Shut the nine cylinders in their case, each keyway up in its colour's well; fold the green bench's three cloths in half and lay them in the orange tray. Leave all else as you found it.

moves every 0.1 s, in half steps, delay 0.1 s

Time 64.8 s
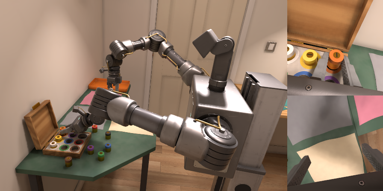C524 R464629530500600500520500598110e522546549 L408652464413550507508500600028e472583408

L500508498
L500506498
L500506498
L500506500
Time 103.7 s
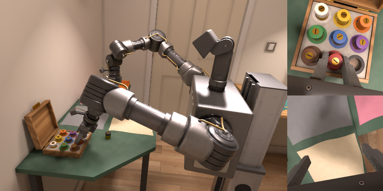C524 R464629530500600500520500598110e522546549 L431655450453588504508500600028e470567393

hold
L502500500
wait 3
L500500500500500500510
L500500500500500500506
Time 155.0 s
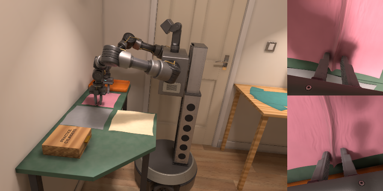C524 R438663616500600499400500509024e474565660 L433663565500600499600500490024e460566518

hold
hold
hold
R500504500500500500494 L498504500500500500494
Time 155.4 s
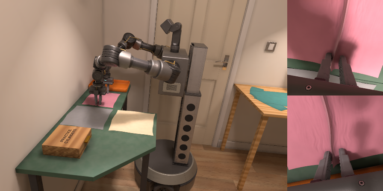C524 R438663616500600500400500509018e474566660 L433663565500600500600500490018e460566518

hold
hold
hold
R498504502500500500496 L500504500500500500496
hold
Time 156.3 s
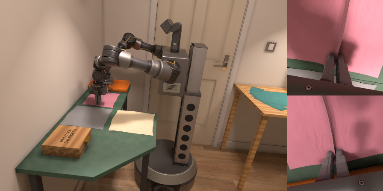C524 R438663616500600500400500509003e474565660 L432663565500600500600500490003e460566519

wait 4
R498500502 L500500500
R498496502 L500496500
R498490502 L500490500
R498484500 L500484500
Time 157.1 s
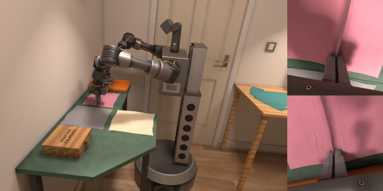C524 R437663616500600500401500510002e474565660 L432663565500600500600500490002e461565518

R500478500 L502476500
R500472500 L502472500
R500464500 L500466500
R500460500 L500460500
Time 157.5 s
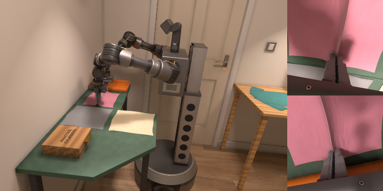C524 R437658616500600500401500510002e475563661 L433658565500600500600500490002e461563518

R502458500 L500456500
R502454500 L502454500
R500454500 L500454500
R500454500 L500454500
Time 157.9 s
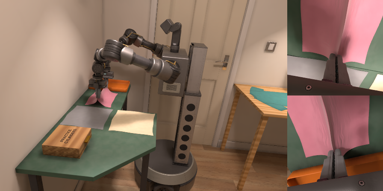C524 R437650616500600500401500510002e477558661 L433650565500600500600500490002e464558517

R500456500 L500456500
R500456500 L500456500
R500458500 L500458500
R500460502 L500460500
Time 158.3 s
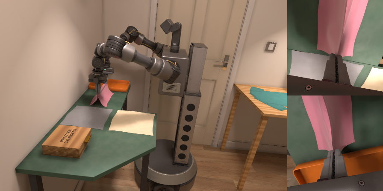C524 R437641616500600500401500510002e479553661 L432641565500600500600500490002e466553517

R502464500 L500464500
R502468500 L500468500
R500474500 L500474500
R500478500 L500478502
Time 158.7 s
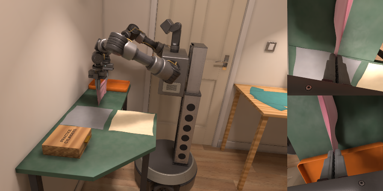C524 R438634616500600499401500510002e481548661 L432634565500600500600500490002e468549517

R500484500 L500484502
R500488500 L500486500
R500494500
hold
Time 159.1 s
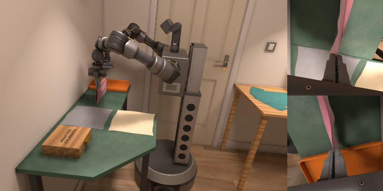C524 R437631616500600500401500510002e482546660 L432631565500600500600500490002e469547518

hold
hold
hold
hold
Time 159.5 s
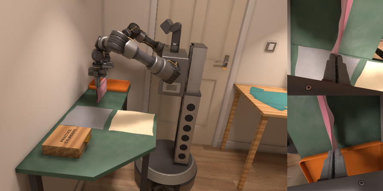C524 R437631616500600500401500510002e482546660 L432631565500600500600500490002e469547518

hold
hold
hold
hold
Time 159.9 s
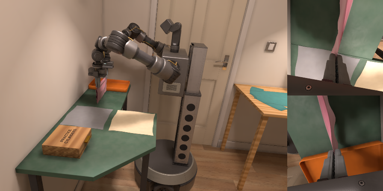C524 R437631616500600500401500510002e482546660 L432631565500600500600500490002e469547518

hold
hold
hold
hold
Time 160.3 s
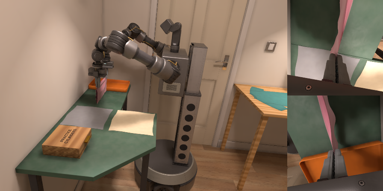C524 R437631616500600500401500510002e482546660 L432631565500600500600500490002e469547518

hold
hold
hold
hold
hold
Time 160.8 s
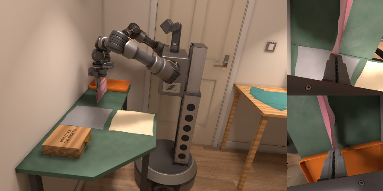C524 R437631616500600500401500510002e482546660 L432631565500600500600500490002e469547518

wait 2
R504498501500504500500 L496500501500504500500
R510498500500508500500 L494498501500510500500
R515496497500514500500 L489498502500516500500
R519496495500518500500 L486496501498518500500e501490516
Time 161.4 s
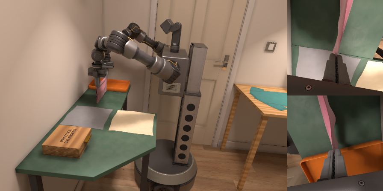C524 R438631616500600500401500512002e482546661 L432631565500600500599500487002e469547518

R523494494500524498500 L483494503498522500500
R526492493500526498500 L481490503498526502500
R528488491500528500500 L478488506498530502500
R529486487500530500500 L478486506498530502500
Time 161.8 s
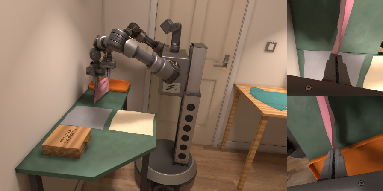C524 R442630615500600500404500527002e482546662 L429630566500600499596500473002e469545522

R529486487500530500500 L480486508498530502500
R527486487500530498500 L480486508498530502500
R527488485500530498500 L480488508498530502500
R526488482500530500500e505490495 L480488510498530502500
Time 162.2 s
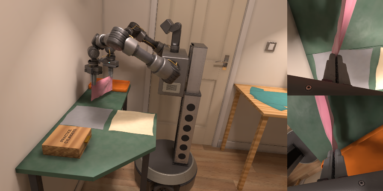C524 R448627612500600500412500548002e483545663 L424627567499600497588500452002e469543528

R526492482500530500500e510486492 L481492513498530502500
R526494481500530500500e512482490 L483494515498532502500
R526498481500532500500e508492489 L485498515498530502500
R524498478500532500500 L483498515497530504500
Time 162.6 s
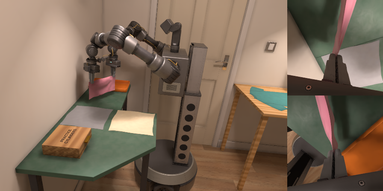C524 R453626609500600500422500563002e484543662 L421626569497600496578500437002e469542531

R523500478500530500500 L485500515497530504500
R521500477500530500500 L486498518500532502500
R521500477500530500500 L488500518500530502500
R519500477500530500500 L488500518500530502500
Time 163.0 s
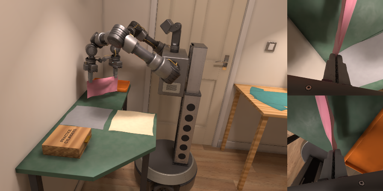C524 R457625604500600500437500577002e484543660 L418625573495600496563500422002e468541536

R517500475500530500500 L488500520497530504500
R517500473500530500500 L490500520498530502500
R515500474500530500500 L492500521500528502500e509484526
R513500476500528500500e506496479 L492500519500528502500e517472530
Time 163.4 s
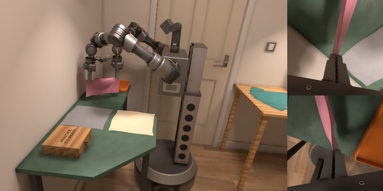C524 R460625600500600500454500589002e484545656 L416626576493600496546500411002e468541540

R510500478500524500500e510490481 L495498517499524504500e520468532
R510498481498518500500e511488484 L497498514500520502500e519474528
R507500487498514500500 L500498512500516502500e516480521
R504500491500512500500 L499500508500512502500e511486516
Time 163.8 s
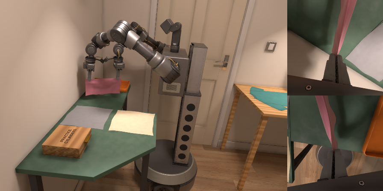C524 R463625595500600500469500595002e485544652 L414626580491600497531500405002e471536546

R503500494500508500500 L499498506500508500500e506492509
Le502498502
hold
L500500500
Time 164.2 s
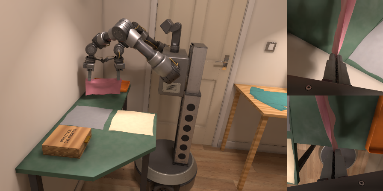C524 R463626594500600500474500597002e486544652 L414625581490600497525500403002e473534548

R500500500
hold
hold
hold
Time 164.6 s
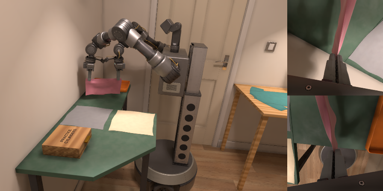C524 R463626594500600500474500597002e486544651 L414625581490600497525500403002e473534548

B500500495
B500500482
L500500502 B500500464
R499498506 B500500447
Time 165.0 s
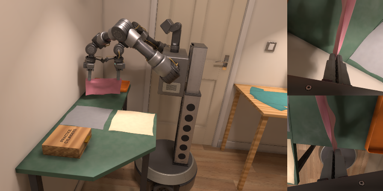C524 R463626595500600500476500597002e487544653 L414625583490600498524500403002e472534550

L500500508 B500500436
B500500431
R502500500 B500500432
L500498500 B500500440
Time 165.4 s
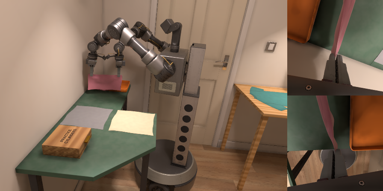C524 R463625618500600500495500600002e499543671 L412626616490600499504500400002e462534574

B500500452
B500500467
R501500496 L499500496 B500500486
L500500492
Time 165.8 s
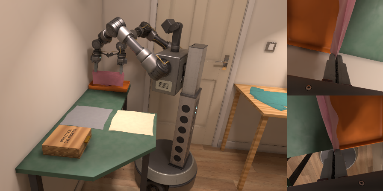C524 R465625632500600499508501600003e506544679 L415625636490599500492499400002e459534586

R499500494
hold
hold
hold
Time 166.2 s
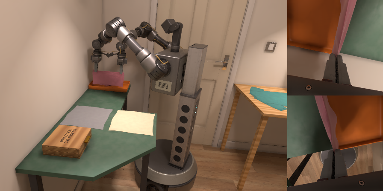C524 R465626631500600500508500600003e505544678 L414625634490600501492500400002e459534584

hold
hold
hold
hold
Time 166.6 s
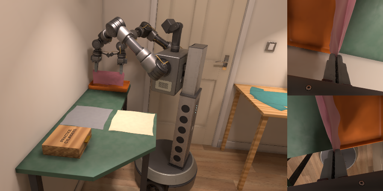C524 R465625631500600500508500600003e505544678 L414625635490599500492500400002e459534584

hold
hold
hold
hold
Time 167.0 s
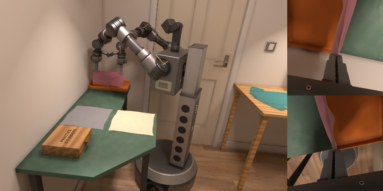C524 R465626631500600500508500600003e505544678 L415625635490600500492500400002e459534584

hold
hold
hold
hold
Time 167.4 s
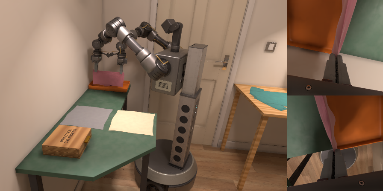C524 R465626631500600500508500600003e505544678 L414625635490600500492500400002e459534584

hold
hold
hold
hold
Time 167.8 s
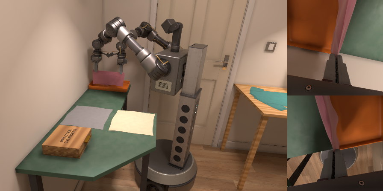C524 R465626631500600500508500600003e505544678 L414625635490600500492500400002e459534584

hold
hold
hold
hold
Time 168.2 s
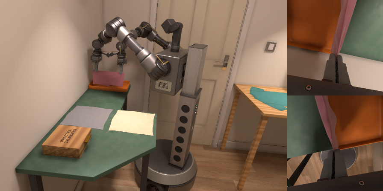C524 R465626631500600500508500600003e505544678 L414625635490600500492500400002e459534584

hold
hold
hold
hold
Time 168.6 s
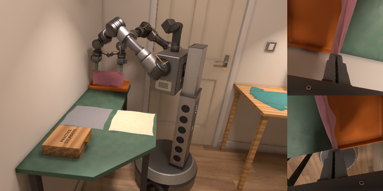C524 R465626631500600500508500600003e505544678 L414625635490600500492500400002e459534584

hold
hold
hold
hold
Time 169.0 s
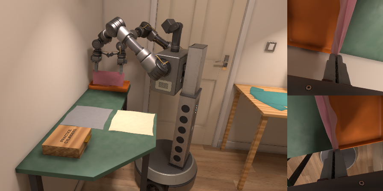C524 R465626631500600500508500600003e505544678 L414625635490600500492500400002e459534584

hold
hold
hold
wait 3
R499512506 L497512506
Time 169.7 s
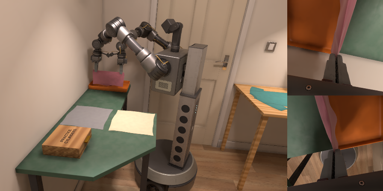C524 R465626631500600500508500600003e505544678 L414625635490600500492500400002e459534584

R496524509 L494524511
R496532509 L495534513
R497534507 L496534509
R501532504 L501532506
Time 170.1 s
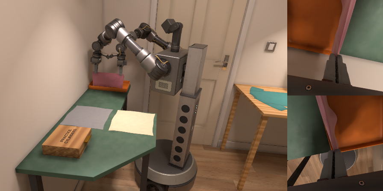C524 R464630632500600500508500600003e504546679 L414630637490600500492500400002e458536586

R503526507 L501526506502500502500
R502520511 L502520511
R503518517 L501518516
R502518523 L502518523
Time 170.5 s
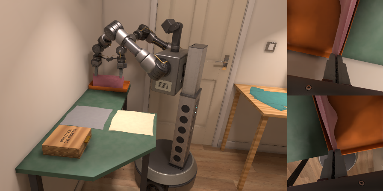C524 R464635634500600500508500600003e502549681 L414635638489599501492500400002e456539588

R503520529 L503520529
R504522533 L504522533
R503526535 L503526535
R503528535 L503528535
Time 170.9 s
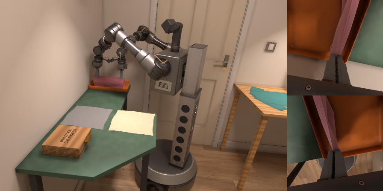C524 R465639640500600500508500600003e502552686 L414639644489599501492500400002e455543592

R503532535 L503532535
R503534535e499514526 L503534535
R503536535 L503536535
R503536535 L502534535
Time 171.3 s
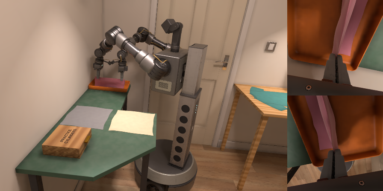C524 R465646646500600500508500600003e501555692 L415646651489599501492500400002e455549599

R503534535500502500500 L502534535
R503534537 L503536535
R503534537 L503536535
R504534533 L503534535
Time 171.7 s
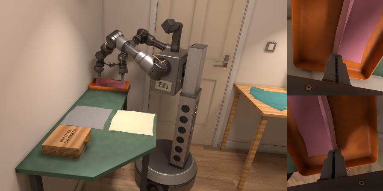C524 R466652653500600500508500600003e501559698 L415652657490599501492500400002e456556606

R504532531 L502530533
R503528529 L503528529
R503524527 L503524527
R502518521 L502518523
